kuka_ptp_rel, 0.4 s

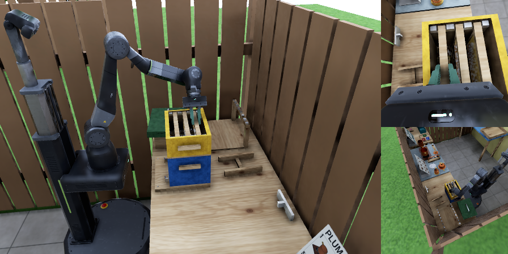R joints -17 28 87 -34 76 -65, 543 -35 296, 3 -55 -83, -100 -5 0, 19. Torso joints 384. Base. Camera 483 -1147 948, 3 85 -52, 100 -5 -3

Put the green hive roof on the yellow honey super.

PTP_REL {A1 -0.01, A2 -0.55, A3 -0.59, A4 0.14, A5 0.94, A6 -0.63}
GRIP(30.2)
